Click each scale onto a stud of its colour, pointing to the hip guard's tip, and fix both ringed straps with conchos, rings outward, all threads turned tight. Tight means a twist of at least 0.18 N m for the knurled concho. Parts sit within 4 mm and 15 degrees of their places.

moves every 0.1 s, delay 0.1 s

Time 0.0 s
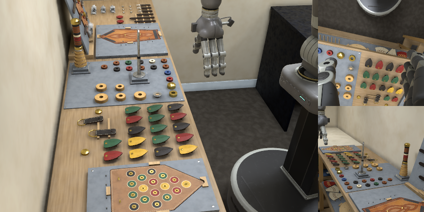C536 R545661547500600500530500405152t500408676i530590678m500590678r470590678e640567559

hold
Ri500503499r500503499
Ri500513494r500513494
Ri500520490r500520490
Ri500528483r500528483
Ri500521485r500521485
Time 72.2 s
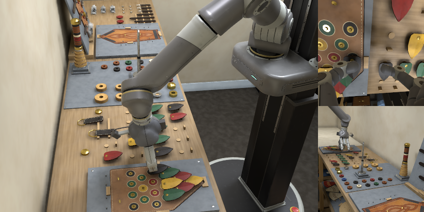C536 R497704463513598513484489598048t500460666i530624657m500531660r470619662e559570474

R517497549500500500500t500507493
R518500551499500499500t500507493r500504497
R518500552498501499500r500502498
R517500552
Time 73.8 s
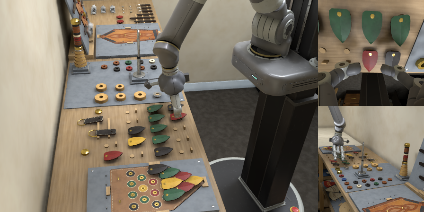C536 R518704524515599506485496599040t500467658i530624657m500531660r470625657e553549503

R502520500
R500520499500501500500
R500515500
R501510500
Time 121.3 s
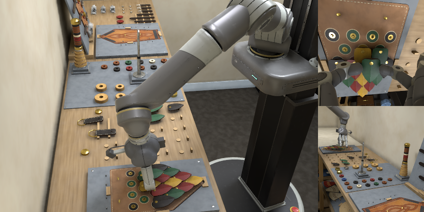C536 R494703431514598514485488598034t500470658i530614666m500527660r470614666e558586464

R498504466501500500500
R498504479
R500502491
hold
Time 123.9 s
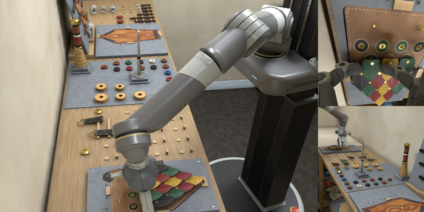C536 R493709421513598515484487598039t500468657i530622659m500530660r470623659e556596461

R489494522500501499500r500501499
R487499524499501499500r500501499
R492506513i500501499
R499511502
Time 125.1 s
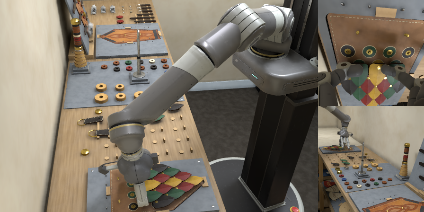C536 R489710427513599511485491598036t500472653i530625657m500532659r470624657e553594464

R500511504t500489511
R500498504t500488511m500498501
R499488509t500487511
R498482518t500489508m500501500
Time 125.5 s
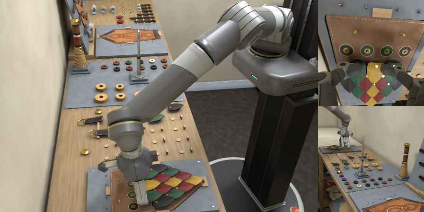C536 R488707429514598512485490598042t500464662i530625657m500530660r470624657e553591465

R496483532t500496502m500501500
R493490546t500505496
R491497554500500499500t500507494
R491499556499500499500t500506495
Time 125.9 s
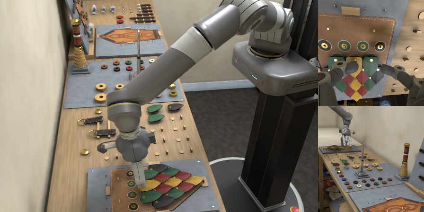C536 R486703447514598513485489598044t500464661i530625657m500531660r470624657e553581470

R492500555498500500500t500504497e493481517
R492500555498500500500t500502498
R492500555
R491499555499500499500
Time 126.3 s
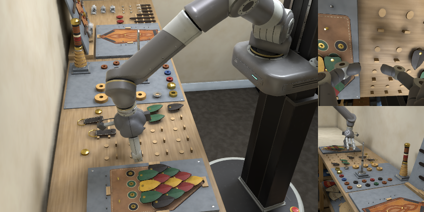C536 R482703471514599510485492599040t500467658i530625657m500531660r470624657e549573479

R491500555499500499500
R492500555499500500500
R493501549499500500500
R494503540499500500500
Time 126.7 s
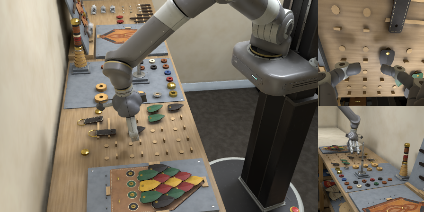C536 R479703495515599507484495599040t500467658i530625657m500531660r470624657e542568489

R496503526499500500500
R498501511
R500500501
hold
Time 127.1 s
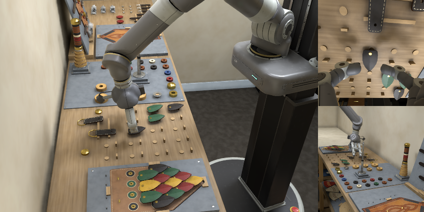C536 R478704502515599506484496599040t500467658i530625657m500531660r470624657e539568492

hold
R500510500500501499500
R500519500500501498500
R499521499
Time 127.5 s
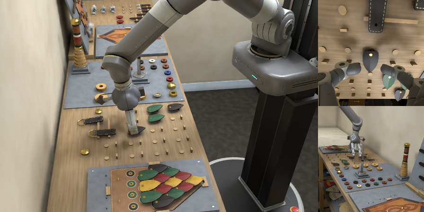C536 R478708502516598506485496599040t500467658i530625657m500531660r470625657e537571492

R500516499
R501510500
R500505501
R500503500
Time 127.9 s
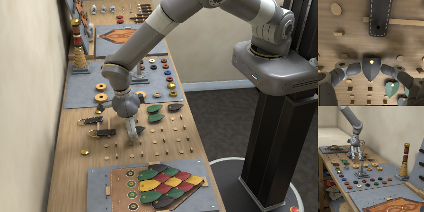C536 R478713501517598506485496599040t500467658i530625657m500531660r470625657e535574491

R500501500
hold
hold
Rt500505500m500495500
hold
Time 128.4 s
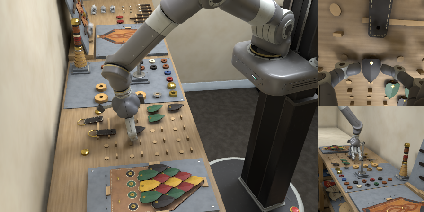C536 R478713501517598506485496599039t500468658i530625657m500530660r470625657e535574491

Rt500505500m500495500
Rt500501500m500498500
Rt500499499i500498502m500497498r500498502
Ri500496504r500496503
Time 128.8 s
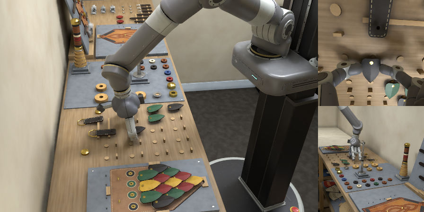C536 R478713501517598506485496599034t500470658i530624657m500527661r470624657e535574491

Rt500501499i500495505m500497499
R500499500i500494505r500497503
R500498500i500497502r500496504
R500497500
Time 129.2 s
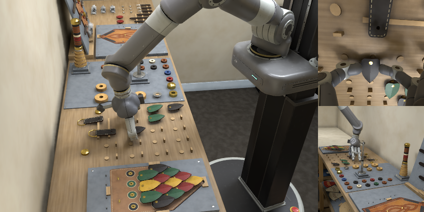C536 R478713501517598506485496599034t500469658i530618663m500526660r470620661e535574491

R500489498i500498501r500499501
R501477493
R501474480
R503482463
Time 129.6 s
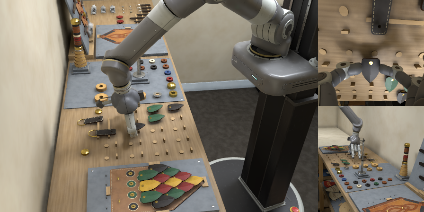C536 R478705497516598506485496599034t500469658i530616663m500527660r470619662e539570491

R503492452
R503498448
R503500448500500501500
R503500448
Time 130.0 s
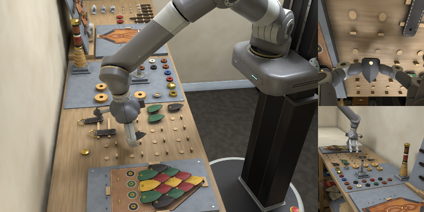C536 R479703475516599507485496599034t500469658i530616663m500527660r470619662e545573482

R504500448
R503501448499500501500
R502502454
R502503464
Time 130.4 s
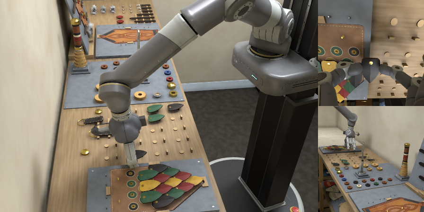C536 R481703453515599507486496599034t500469658i530616663m500527660r470619662e548579475

R501503477
R501502491
hold
hold
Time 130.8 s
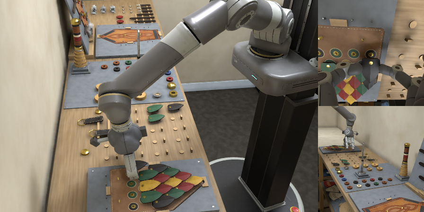C536 R481704447515599506486496599034t500469658i530616663m500527660r470619662e548582473

hold
R500505500499500501500
R500510501
R500511501
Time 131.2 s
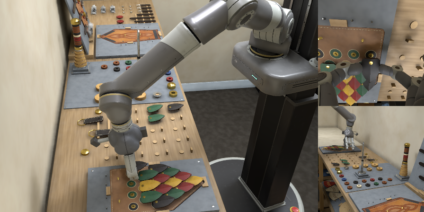C536 R481706447514599505486497599034t500469658i530616663m500527660r470619662e548583473

R500509500
R500507500
R500504500
hold
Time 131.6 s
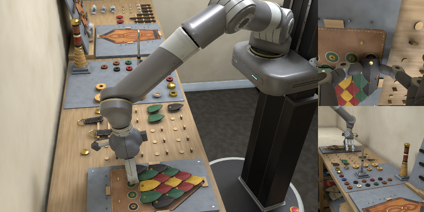C536 R481709447514599505486497599034t500469658i530616663m500527660r470619662e547585472

R500500500
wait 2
Rt500501500m500499500
Rt500499500m500499500
Rt500498500m500502500
Rt500497500m500503500
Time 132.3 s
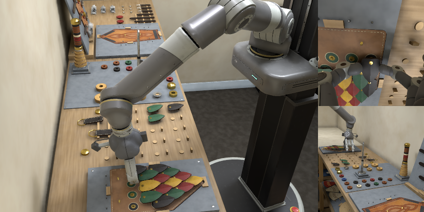C536 R481709447514599505486497599034t500469658i530616663m500527661r470619662e547585472

Ri500502499m500504500r500501499
Rt500499500i500505496r500503497
Ri500506495r500504496
Ri500505496
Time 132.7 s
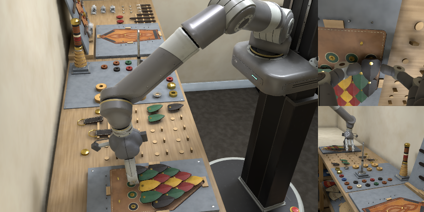C536 R481709447514599505486497599040t500467658i530620660m500530661r470618663e547585472

R500498501i500504497
R500493501
R496492507503500500500i500501499
R489495519508499500500
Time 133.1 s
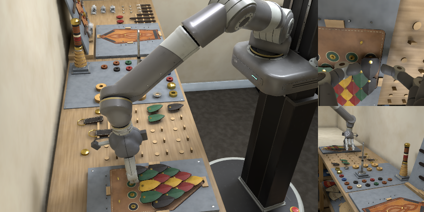C536 R480707448514599507486495599040t500467658i530624657m500530661r470618663e548584472

R487501521508499500500
R492506512
R499511503
R501513500
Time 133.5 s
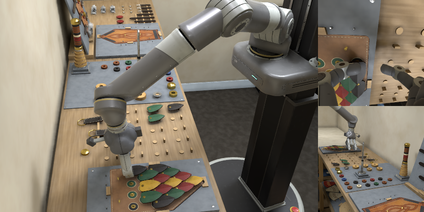C536 R477709454514598513485489598039t500468657i530624657m500531661r470618663e546587472

R501516501
R501519502t500498503
R500519503t500496505
Rt500495507
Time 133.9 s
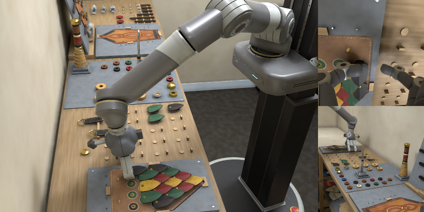C536 R477711453513599511484491598036t500472652i530624657m500531661r470618663e545588472

Rt500493509
Rt500492510
Rt500491511
R499509505t500490512
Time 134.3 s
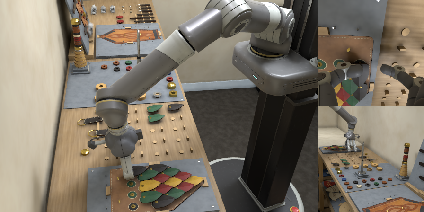C536 R477711453513599510484492598036t500472652i530624657m500531661r470618663e545588472

R499497505t500489512
R502487509t500489511
R505482516502501501500t500491508
R510483528501500502500t500498501
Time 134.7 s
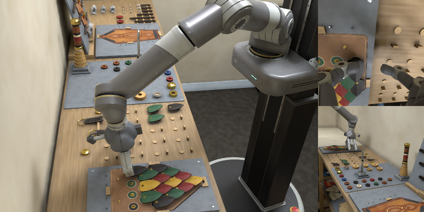C536 R478705457513598512485490598046t500461664i530624657m500531661r470618663e547582474

R513490542500500503500t500505495
R514498549499500503500t500506493
R514500551498500502500t500505495
R514499552498500502500
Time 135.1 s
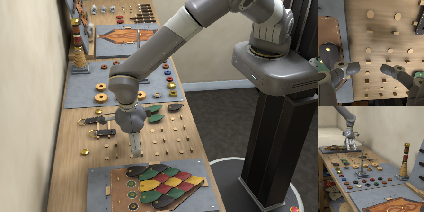C536 R484703477509599510485491598041t500466659i530625657m500531661r470618663e551569480

R515499551499499503500t500501499
R515500551499499503500
R515500550498500503500
R514500551498500503500
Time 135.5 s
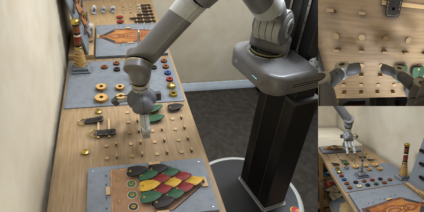C536 R490703499504600507484494599040t500467658i530625657m500531661r470618663e551558491

R514500550499500502500
R513501544499500502500
R510503535499500502500
R507503523
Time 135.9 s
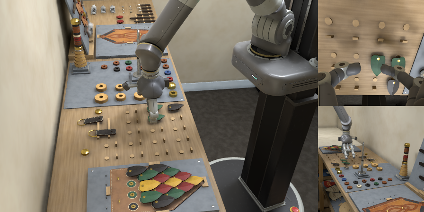C536 R495703518500600504484496599040t500467658i530625657m500531661r470618663e549552503

R503502510500500501500
hold
hold
R500510500501501495500
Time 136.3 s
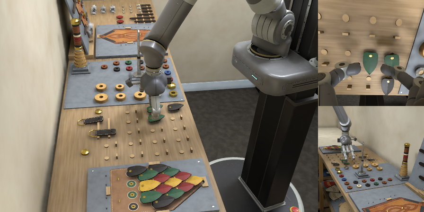C536 R496704521499600504484496599040t500467658i530625657m500531661r470618663e548551505

R500520500502502490500
R498521500
R499516500500501498500
R501510500
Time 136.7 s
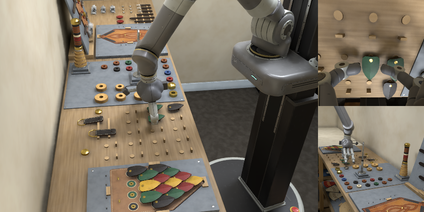C536 R496712521509599506486496599040t500467658i530625657m500531661r470618663e541560502

R500506500
hold
hold
hold
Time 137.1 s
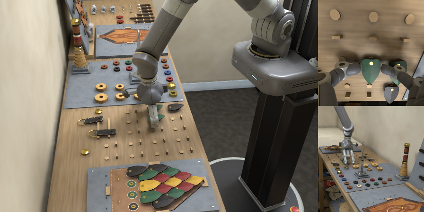C536 R496713521508599505486496599040t500467658i530625657m500531661r470618663e540561502

hold
Rt500505500m500495499r500507494
Rt500506500m500494499
hold
Rt500501500m500499500
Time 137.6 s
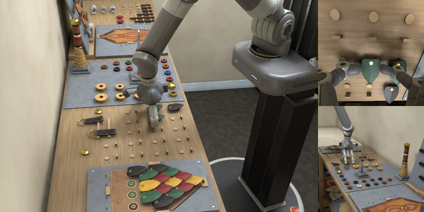C536 R496713521508600505486496599034t500470658i530625657m500527660r470623658e540560502

Rt500499499i500498502m500498499r500499500
Ri500495504m500497499r500497502
Rt500500499i500494505r500496503
Ri500494505r500495504
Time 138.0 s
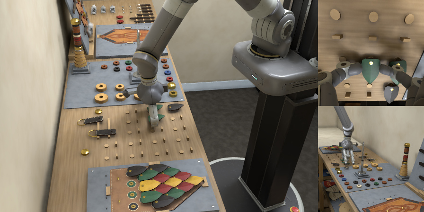C536 R496713521508599505486496599034t500469658i530621660m500527660r470622659e540560502

R500499500t500502499
R500497500i500497502r500496504
R500494499t500502500
R500484496i500499501r500497502
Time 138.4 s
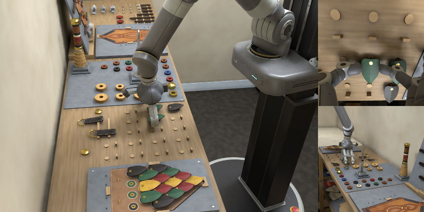C536 R496712521508600505486496599034t500470658i530616664m500527660r470618663e541560502

R499474490r500501499
R496477474
R493487458501500500500r500499500
R491495450
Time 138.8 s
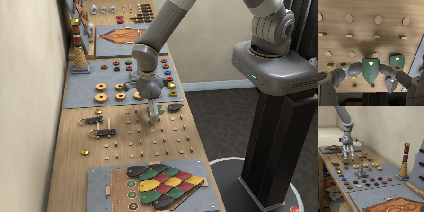C536 R495704513508600505486496599034t500470658i530616664m500527660r470618663e548556497

R492499449502499500500
R492500450
R492500449501500500500
R492500450501500500500
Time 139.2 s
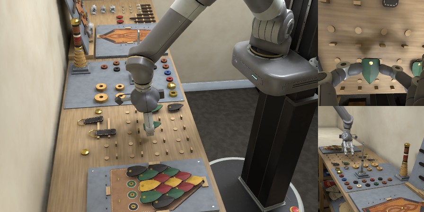C536 R491703490508599508486493599034t500470658i530616664m500527660r470615664e553562485

R492500450501500501500
R492500450501500501500
R492500449501500501500
R492501450501499501500
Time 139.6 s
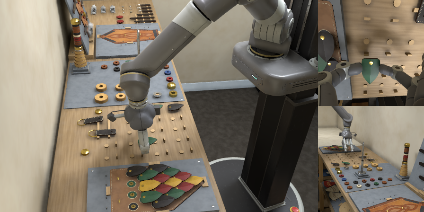C536 R488703468507599511486490599034t500470658i530616664m500527660r470615664e556570475

R492501450501499501500
R492500450
R492501452501500500500
R494503460
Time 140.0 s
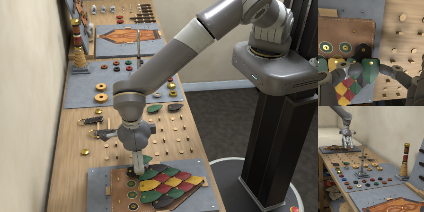C536 R484703446507599513485488598034t500470658i530616664m500527660r470615664e555582468

R496504471500500501500
R497502485
hold
hold
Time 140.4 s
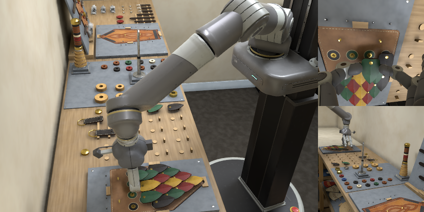C536 R482704435506599514486487598034t500470658i530616664m500527660r470615664e555587465

hold
R500505501
R500510501500500499500
R500512501
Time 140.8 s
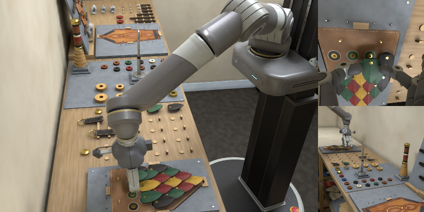C536 R482706436506599514486487598034t500470658i530616664m500527660r470615664e554589465

R500510501
R500506500
R500503500
hold
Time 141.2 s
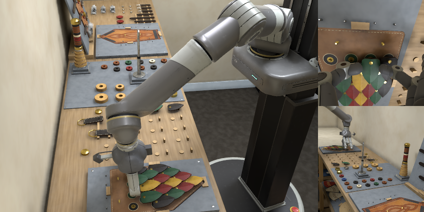C536 R482709436507599514485487598034t500470658i530616664m500527660r470615664e553591465

hold
hold
Rt500501500m500499500
Rt500500499m500499500
Rt500498500m500502500
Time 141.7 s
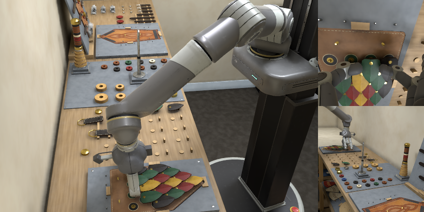C536 R482709436507599514485487598034t500470658i530616664m500527660r470615664e553591465

Rt500497500m500503500
Ri500501500m500504500
Ri500504496r500505496
Ri500506495r500507495
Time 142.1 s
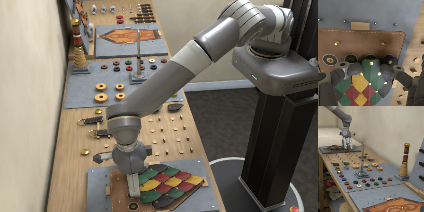C536 R482709436507599514485487598039t500468658i530617664m500530661r470615664e553591465

Rr500507495
R500498500i500509492r500505496
R500494500i500505496r500503498
R496492508500500498500i500504496r500502498
